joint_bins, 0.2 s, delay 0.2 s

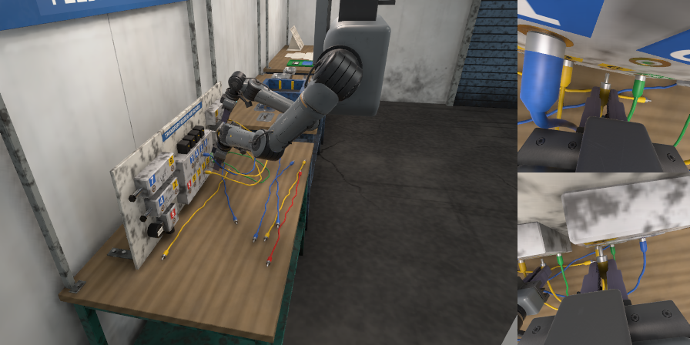R joints 13 7 0 108 -1 -98 -1, 550 -308 279, 38 -13 -92, 0 -99 14, 14. L joints 36 -10 -55 53 -19 -59 77, 548 -141 106, 39 -16 -91, 0 -98 17, 14. Torso joints 643. Base. Camera 38 1191 871, 20 -85 -49, -98 -22 -2

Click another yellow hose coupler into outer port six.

133 128 127 122 128 130 129 0 134 125 129 118 130 133 125 1 128 128 128 128
